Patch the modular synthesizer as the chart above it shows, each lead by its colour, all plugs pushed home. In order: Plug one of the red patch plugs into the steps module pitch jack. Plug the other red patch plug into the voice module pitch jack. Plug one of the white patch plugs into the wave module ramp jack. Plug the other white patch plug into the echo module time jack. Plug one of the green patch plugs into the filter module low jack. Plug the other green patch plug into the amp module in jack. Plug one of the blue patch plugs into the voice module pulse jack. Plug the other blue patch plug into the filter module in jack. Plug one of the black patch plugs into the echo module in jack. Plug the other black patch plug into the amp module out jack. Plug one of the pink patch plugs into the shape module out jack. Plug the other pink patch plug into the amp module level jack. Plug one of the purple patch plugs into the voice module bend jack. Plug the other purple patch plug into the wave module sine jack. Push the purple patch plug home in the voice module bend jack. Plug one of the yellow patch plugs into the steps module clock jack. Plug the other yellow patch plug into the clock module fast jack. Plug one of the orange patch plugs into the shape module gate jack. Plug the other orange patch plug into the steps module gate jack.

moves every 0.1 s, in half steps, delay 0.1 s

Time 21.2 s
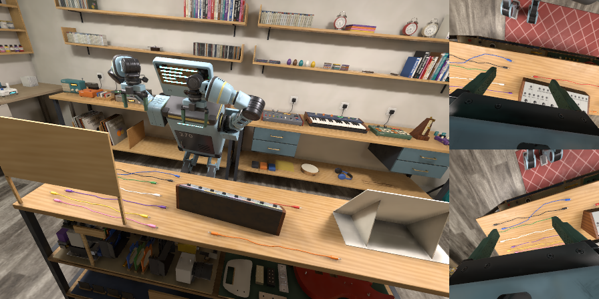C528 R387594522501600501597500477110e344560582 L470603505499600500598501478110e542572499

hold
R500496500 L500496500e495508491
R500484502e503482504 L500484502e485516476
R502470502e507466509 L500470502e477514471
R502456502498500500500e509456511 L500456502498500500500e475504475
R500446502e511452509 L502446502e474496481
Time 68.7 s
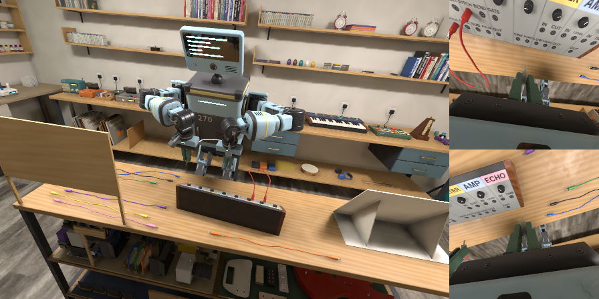C528 R466631459503599516404499527011e412574507 L516635456504599516404500527011e585575474

hold
hold
hold
hold
hold
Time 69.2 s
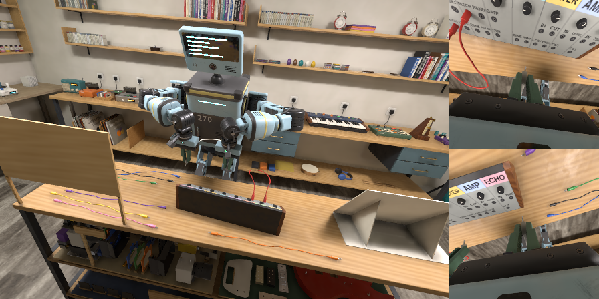C528 R467631459503599516404499527011e412574507 L516635456504599516404500527011e585575474

hold
R502500500 L500530496
R504500500 L501560492
R504502500500498500500 L501578488
R504502500 L500576482500498500500e491532495
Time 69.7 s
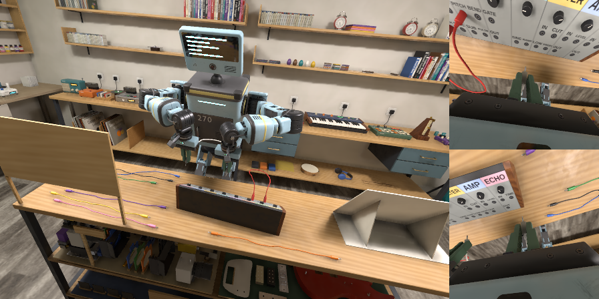C528 R467631459503599516404499527011e412574506 L516643455504598517404500527011e584580473

L497564479e485526494
R500500500 L495546479e485520494
R500500500502500500500 L496526485
R500500500
hold
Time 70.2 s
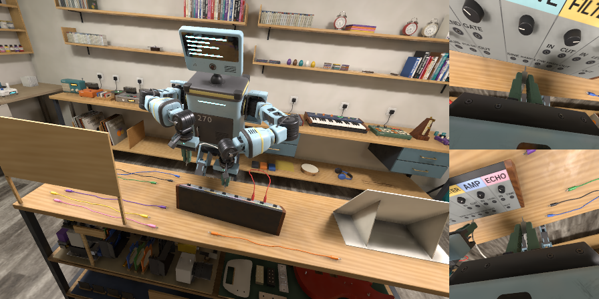C528 R468631459503599517404498526011e413575506 L515656451505598517404500526011e581585472

hold
hold
hold
L500512496500500502500
L501522490
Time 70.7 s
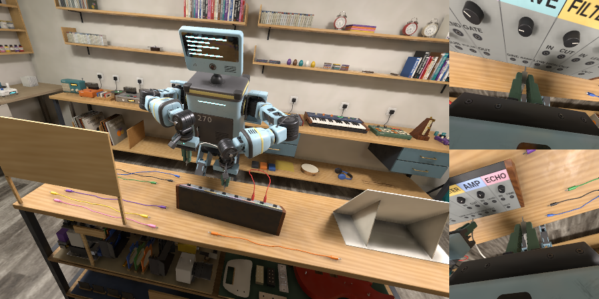C528 R468631459503598517404498526011e413575506 L515656451504598517404500526011e581585472

L502526486500500502500
L498524486
L496522485
L496522485498500500500
L496522485
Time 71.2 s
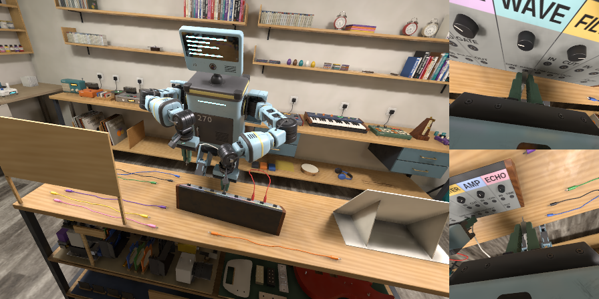C528 R468631459503599517404498526011e413575506 L515661448503598517404499526011e579588472

L497516490
hold
hold
hold
L499508496
L500500500498500502510
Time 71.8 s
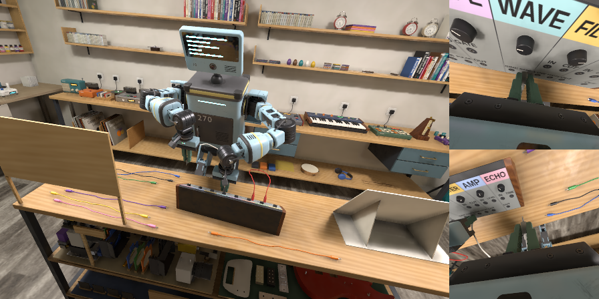C528 R468631460503599517404498526011e413575506 L515662448504598518404499526011e578588471

L500500500498500502508
hold
hold
L500492502
L501464506
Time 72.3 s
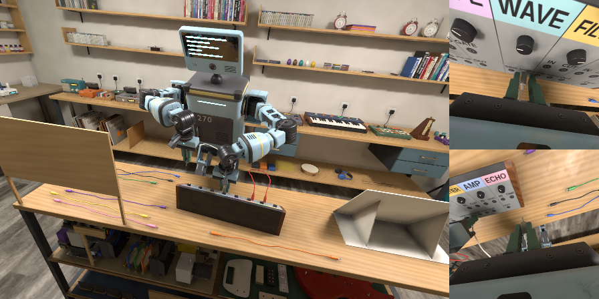C528 R468631459503599517404498526011e413575506 L515662448503599516404499526019e579588472

R504504500 L505430511e517460506
R519512506 L505396511e515446506
R531526508 L503384504e509444507
R525556495500498500500 L507400491
R509576479 L510428481
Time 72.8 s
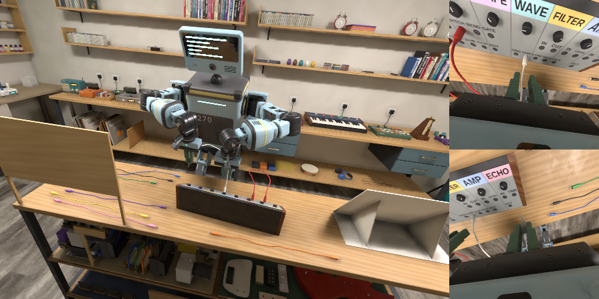C528 R472635460503598517403498526011e417578505 L516638449503599516404499526019e583575474

R497578473 L508466485
R493552473 L503486492
R494526483
R499508496
hold
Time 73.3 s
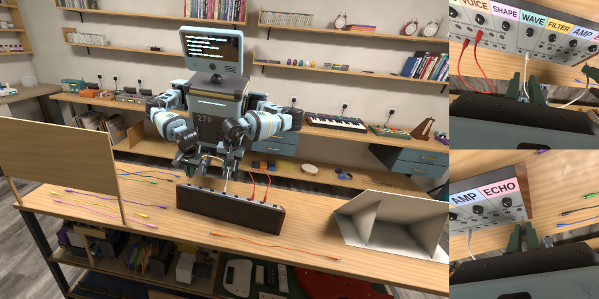C528 R471649454503598517403498526011e420586504 L517631446503599516404499526019e583574474

R500500500
hold
hold
hold
R501514492498500498500
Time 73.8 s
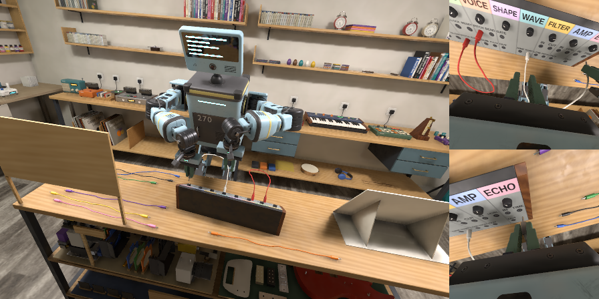C528 R471650454503599517403498525011e420586504 L517631447503599516404499526019e583574474

R502526484
R500532482
R498528480e520510498
R496526481498498500500
R494526481
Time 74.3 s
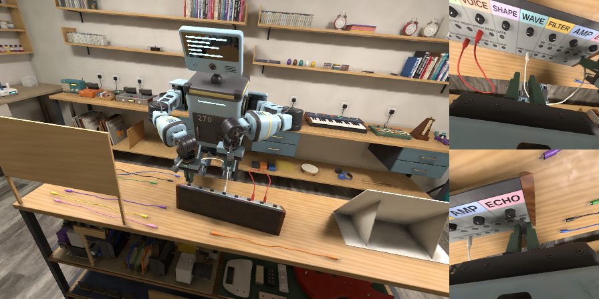C528 R472655451504598517403499525011e424589503 L517631447503599516404499526019e583574474

hold
hold
hold
hold
hold
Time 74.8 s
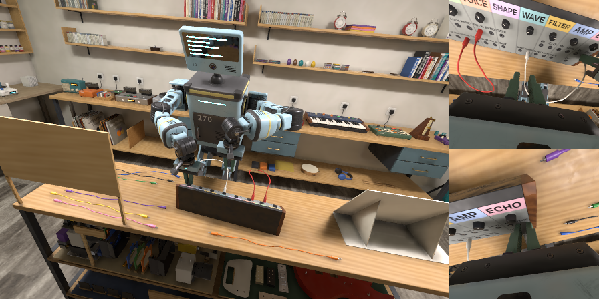C528 R471656450504598518403500524011e426590503 L518631447503599516404499526019e583574474

hold
R499508494
R500502498496502500510
R500500500498502500508
hold
hold
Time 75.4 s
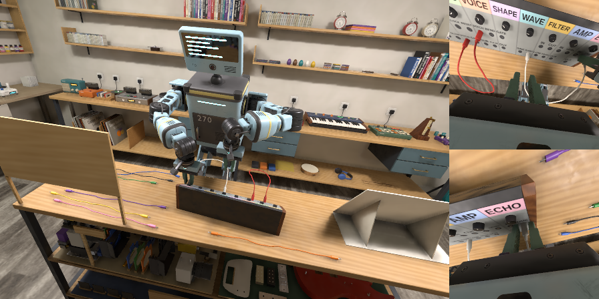C528 R471657450504598517403500525019e424590503 L517631446503599516404499526019e583574473

R502494502
R501472506
R503444510
R503416510
R503402508e494444503
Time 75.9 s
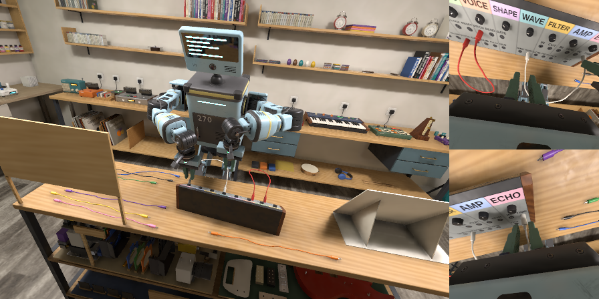C528 R472645452504599516403500525019e422584504 L517631447503599516404499526019e583574474

R501416504e500448504
R502438502
R500468500
hold
hold
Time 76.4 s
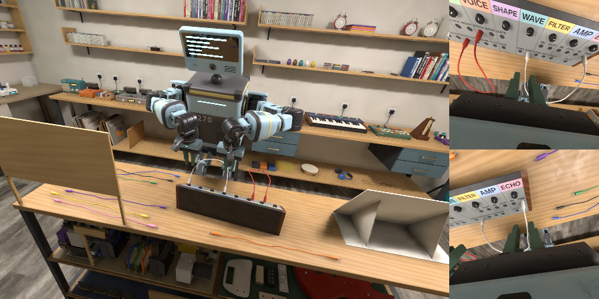C528 R472631452504599516403500525019e422576504 L518631447503599516404499526019e583574474

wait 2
B500499499
B502496493
B504490482
B506482470
B508475459
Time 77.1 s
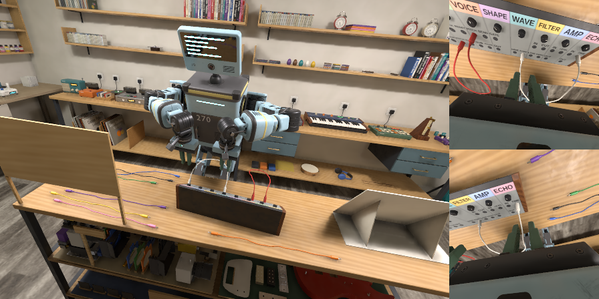C528 R462631453505599516405500530019e414576508 L507631445503599516405498531019e573574469

B510470451
B511467447
B511467447
B510468449
B508472454
